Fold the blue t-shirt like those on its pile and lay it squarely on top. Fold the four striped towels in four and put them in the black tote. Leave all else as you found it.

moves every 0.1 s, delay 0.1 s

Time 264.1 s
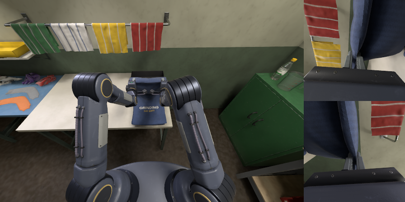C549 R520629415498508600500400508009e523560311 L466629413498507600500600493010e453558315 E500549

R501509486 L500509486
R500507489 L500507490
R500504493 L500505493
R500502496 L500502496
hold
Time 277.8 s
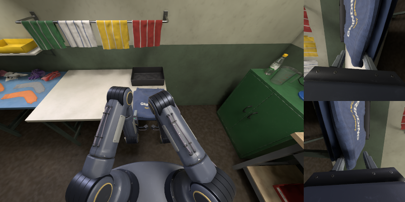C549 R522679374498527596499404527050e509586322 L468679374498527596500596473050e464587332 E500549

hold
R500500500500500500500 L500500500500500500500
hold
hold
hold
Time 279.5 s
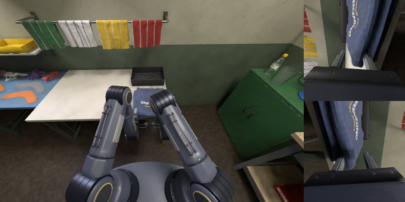C549 R522679379498527596499404527051e510586322 L468679378498526596500596474051e464586331 E500549

R500501506 L500501506
R500501506 L500501506
R500501506 L500501506
R500501506 L500501506
R500501506 L500501506
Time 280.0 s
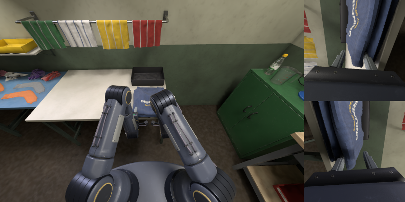C549 R522679382498527596499404527051e511586322 L468679382498526596500596474052e463586331 E500549

R500501506 L500501506
R500501506 L500501506
R500501506 L500501506
R500501505 L500501505
R500501504 L500501503
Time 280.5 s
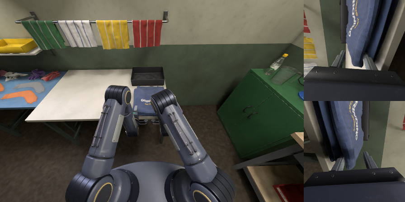C549 R522679385498527596499404527051e511586323 L467679384498526596500596474052e463586331 E500549

hold
L500501501
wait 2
R500500500 L500500500
R500499500 L500499500
R500498500 L500498500
R500498500 L500497500
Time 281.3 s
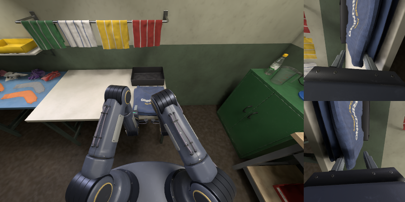C549 R522678385498528596499404528052e512585322 L467679385498527596501596473052e463585331 E500549

R500497500 L501496499
hold
R501498499 L500498499
hold
L500499499
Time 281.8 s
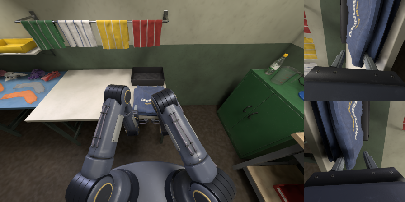C549 R522678385498528596499404528052e512584322 L467678385498527596500596473052e463584330 E500549

hold
R500499498
R500499495 L500499495
R500499491 L500498491
R500499487 L501498487
R501499485500500500503 L501498485500500500503
R501498484 L501499483
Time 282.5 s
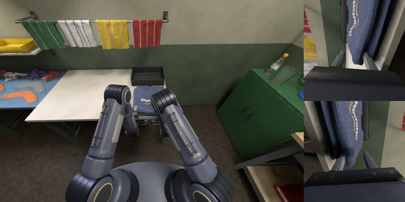C549 R522677381498528596499404528052e510584321 L468677381498527596500596473052e464584330 E500549

R500498483 L500499483e500503501
R500498483 L500499483e500503501
R501499484 L500499484e501503501
R501499485 L501498485
R500499487 L501499487
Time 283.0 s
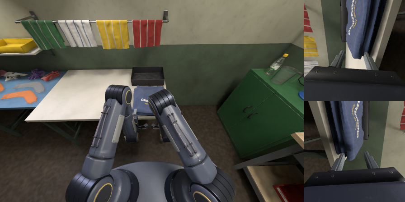C549 R522677373498528596499404528055e508584320 L468677372498527596500596473055e464584330 E500549

R500499490 L500499490
R500499494 L500499493
R501499496
hold
R500499499
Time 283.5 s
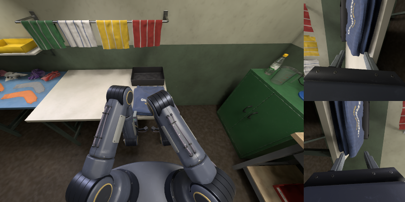C549 R522677369498528596499404528055e507584319 L468677368498527596500596473055e465585330 E500549

hold
R500498500 L500498499501500500500
R500489500502499500500 L500489499502501500500
R499477499505498501500 L500477499504502500500
R499465500507497501500 L500464499507503499500
R499457501509496501500e509474490 L500457500508504499500
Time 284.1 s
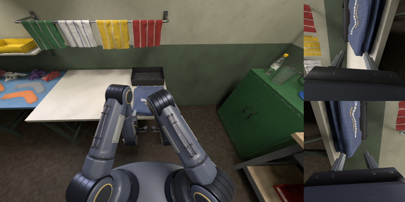C549 R522670369496523597500403523055e508579317 L468670368500523597500597477055e464579328 E500549

R500453503511495501500 L501453502510505499500
R501454506512495501500 L503453504512506500500e491476487
R504456512513495500500 L506455511513506500500e492480488
R506459518514495500500 L508458519514506500500
R508462522514496500500 L509461524514506500500
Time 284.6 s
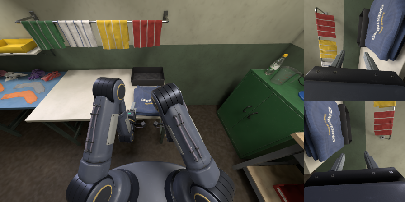C549 R523646374487502599499400502055e514568313 L469646373510502599500600498055e460566320 E500549

R508464525513496500500 L509464527514506501500
R506466527514496500500 L508466529514506501500
R504467528515496500500 L506469529514505500500
R502468529516497500500 L504471530515503500500
R501470530516499500500 L502474531516501500500
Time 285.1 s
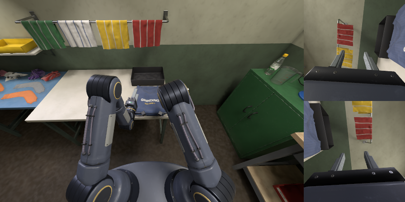C549 R526627389480476595500403476055e518568315 L473627389520476595500597524055e459565319 E500549

R500473532516500500500 L501476532517500500500
R500474533516500500500 L500479533516500500500
R500478530515501500500 L500483530514500500500
R500483525512501500500 L500487525512500500500
R500489519508500500500 L499491518509500500500
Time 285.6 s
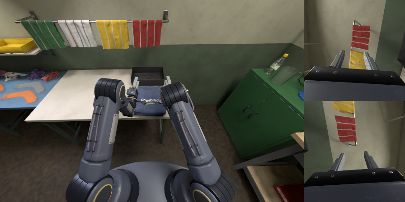C549 R526614406479450584500414449055e520576322 L474616406521450584500586551055e461575326 E500549

R500492513506500500500 L500494512506500500500
R500496506 L500497506503500500500
hold
hold
hold
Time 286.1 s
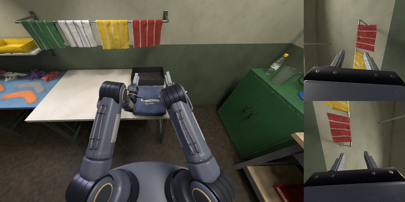C549 R525611411479444580500418443055e521579323 L474614411521444580500582558055e461578327 E500549

hold
B506501500
B516502501
B527503501
B537504501
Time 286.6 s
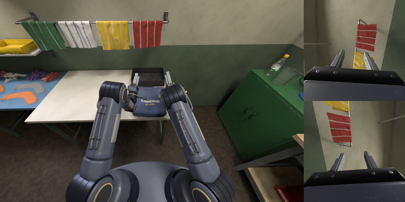C549 R525611412479444580500418443055e521579324 L473614412521444580500582557055e461578329 E500549

B546505502
B553506503
B557506503
B560507502
B560507502
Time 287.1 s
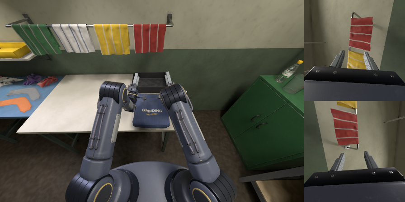C549 R525611412479444580500418443055e521579323 L473615411521444580500582557055e460578327 E500549

B559507502
B556506503
B550505502
B542505502
B533504501
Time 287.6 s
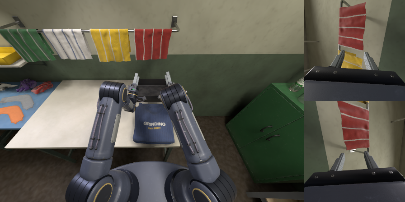C549 R525611411479444580500418443055e520579323 L474614411521444580500582557055e460577327 E500549

B522502501
B510501501
hold
hold
hold
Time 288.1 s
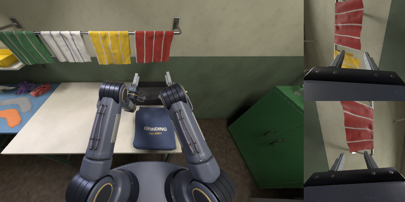C549 R525611411479444580500418443055e521579323 L474614411521444580500582558055e461577327 E500549

hold
R499499507502500500500 L501499506502500500500
R499497513504500500497 L502497512504500500497
R498497521506500500500 L503497520506500500500
R497495525507500500500 L503495525507500500500
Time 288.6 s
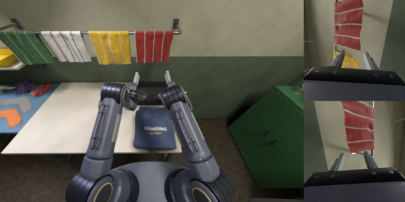C549 R525610417479439577500421438055e522584326 L474614417521439577500578562055e461583330 E500549

R498493527508500500500 L502493526508500500500
R499490526508500500500 L502490525508500500500
R500486525507500500500 L501486525507500500500
R500483522506500500500 L500483522505500500500
R500481518504500500500 L500481517504500500500
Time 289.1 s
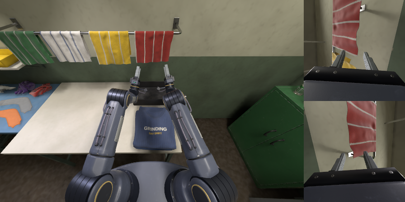C549 R524604432479429568500431428052e526596332 L475608431521429568501569572052e460595334 E500549

R500482513502501500497 L500482513503500500497
R500484508502501500497 L500485508502500500497
R501488505 L500488505501500500497
R501494502 L500494502500500500497
R500497499500500500497 L500497499500500500497
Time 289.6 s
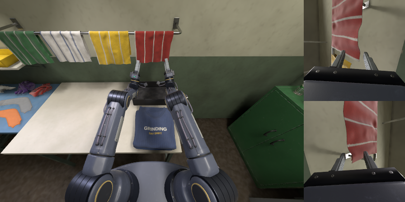C549 R524598437480427566500433426049e528597333 L475601436521427565501567574052e460597334 E500549

R500499498
L501499498500500500497
hold
L500499499
hold
hold
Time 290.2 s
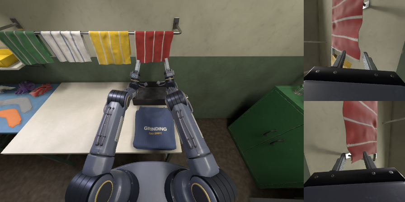C549 R524598437480428566499433426049e528597333 L475601436521427565501567574049e460596334 E500549

hold
R500498499500500500496 L500499499500500500496
R500497500
R500496500500500500496 L500498499500500500496
R500497500 L500498499
R500497500501500500496 L500498499500500500496
hold
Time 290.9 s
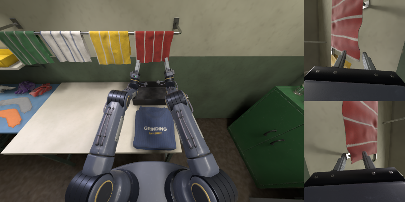C549 R524597437480427566499433426045e529597333 L475601436521427566501567574045e460596334 E500549

L500499499500500500496
R500498498500499500496
L500499499500500500496
R500499498500500500496
L500499499501500500496
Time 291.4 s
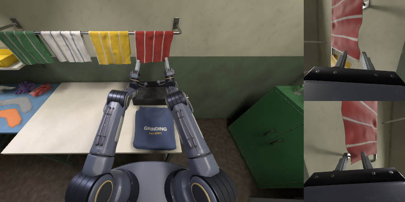C549 R524597438479427565500433426033e529597333 L475601437521428566501567574041e460597334 E500549

R500499499500500500496
L500499498
R500499498500500500496 L500499498500500500496
R500499498 L501499498500500500496
R500498499500500500496 L500499499500500500496
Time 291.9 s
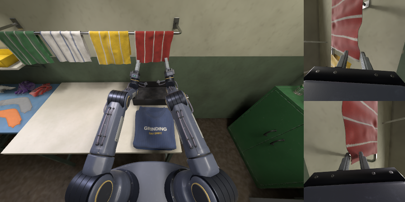C549 R524597437479427566500433426025e529597333 L475601436521427565501567574033e460597335 E500549

L500499499500500500496
R500499498500500500496 L500499498500500500496
L500499498500500500496
R500499498500500500496 L500499498500500500496
L500499499500500501496
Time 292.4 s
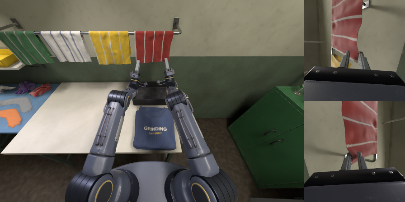C549 R524597438479428566500433426013e529597333 L475601436521427565501567574023e460597335 E500549

R501499499500500500496 L500499499500500501496
L500498499500500500496
L500499498500500500496
L500499498500500500496
L500499498500500500495
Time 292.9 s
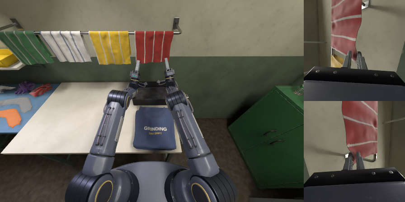C549 R524597438479428566500433426009e529597333 L475601436521428565500567574013e460597334 E500549

hold
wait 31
R500499498500500500497 L500499499500500500497
hold
L500499499500500500505
R500499499501500500505
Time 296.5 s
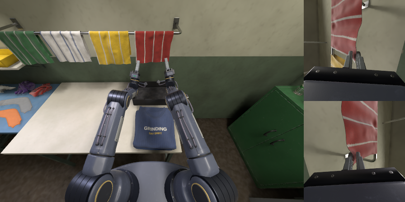C549 R524597437479428566500433426003e529597333 L475601437521428566500567574010e460597334 E500549

R500499499501500500497
L501499498500500500497
hold
R500498498500500500497 L500498498
hold
